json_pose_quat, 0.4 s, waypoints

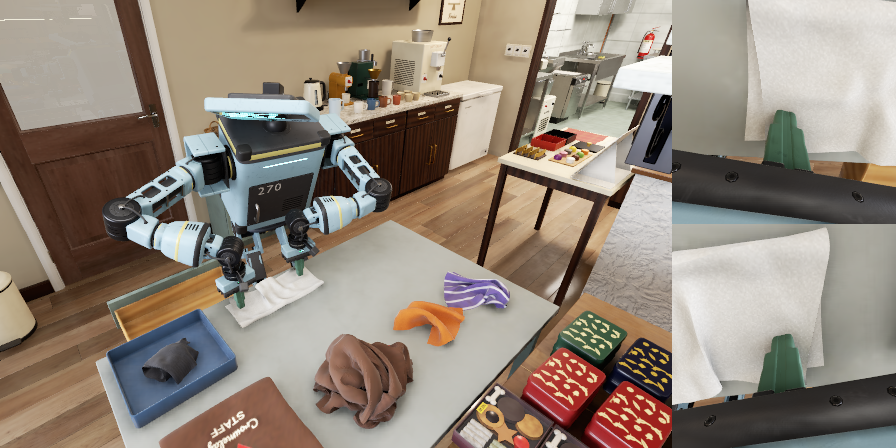R 393 -292 814, -1 1 -100, 23 -97 -1, 0. L 344 -55 814, 0 0 -100, 0 -100 0, 0. Base. Camera 1312 -495 1649, -73 45 -51, 52 85 0
{"right": {"position": [0.393, -0.292, 0.814], "rotation": [0.006, -0.993, -0.115, 0.003], "gripper": 0.000}, "left": {"position": [0.344, -0.055, 0.814], "rotation": [0.002, 1.000, 0.001, -0.002], "gripper": 0.000}, "base": [0.000, 0.000, 0.000]}

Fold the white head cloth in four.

{"right": {"position": [0.408, -0.309, 0.813], "rotation": [0.006, -0.986, -0.167, 0.001]}, "left": {"position": [0.347, -0.036, 0.812], "rotation": [0.000, 0.999, -0.038, -0.003]}}
